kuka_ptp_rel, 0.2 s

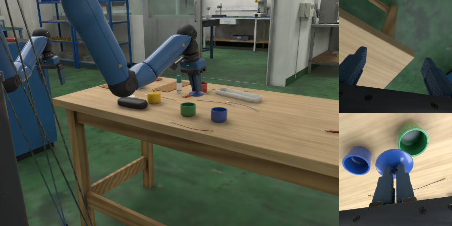R joints 22 18 104 1 -107 -4, 540 -391 124, 24 -7 -97, 29 96 0, 10. L joints 18 6 117 1 -113 -4, 463 335 106, 18 4 -98, -23 97 0, 94. Torso joints 676. Base. Camera -650 -924 451, 83 46 -31, 48 -88 -3

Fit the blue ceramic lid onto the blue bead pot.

R: PTP_REL {A1 5.47, A2 1.72, A3 -3.10, A4 1.23, A5 1.65, A6 -2.39}
R: GRIP(0.3)
